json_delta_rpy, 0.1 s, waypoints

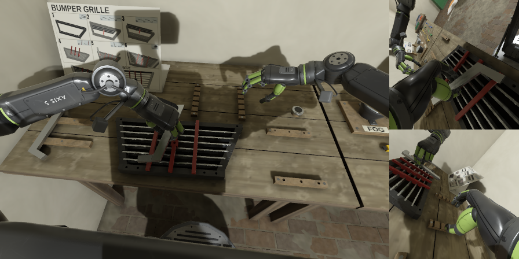R 552 -144 113, 8 41 -91, 17 89 42, 56, tips 15 11 124, 23 82 125, 6 82 125, -10 40 66, -22 39 60. L 386 120 89, 16 -2 -99, 20 98 1, 19, tips 15 -29 124, 23 -63 125, 6 -63 125, -10 -42 56, -22 -42 51. Base. Head 6 55. Camera 95 8 544, 57 6 -82, 11 -99 0

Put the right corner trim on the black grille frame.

{"right": {"position": {"x": -0.3, "y": 0.4, "z": 0.1}, "rotation": {"roll": -0.9, "pitch": -0.3, "yaw": 0.0}, "thumb": {"thumb_x": 0.1, "thumb_y": 0.0, "thumb_z": 0.0}, "index": {"index_x": 0.0, "index_y": 0.2, "index_z": 0.0}, "middle": {"middle_x": 0.0, "middle_y": 0.1, "middle_z": 0.0}, "ring": {"ring_x": -0.1, "ring_y": 0.9, "ring_z": -0.3}, "little": {"little_x": 0.5, "little_y": 1.1, "little_z": -1.2}}, "left": {"position": {"x": -2.4, "y": -52.9, "z": 1.0}, "rotation": {"roll": -0.1, "pitch": -0.3, "yaw": -0.3}, "grip": 0.05, "thumb": {"thumb_x": 2.0, "thumb_y": -20.1, "thumb_z": -6.4}, "index": {"index_x": -1.3, "index_y": 9.8, "index_z": -2.9}, "middle": {"middle_x": -0.5, "middle_y": 9.9, "middle_z": -4.0}, "ring": {"ring_x": -0.2, "ring_y": -0.2, "ring_z": -0.1}, "little": {"little_x": 0.4, "little_y": 0.0, "little_z": -0.2}}, "base": {"forward": -0.1, "left": 0.2, "turn_left": 0.0}, "head": {"pan": 0.4, "tilt": -0.1}}
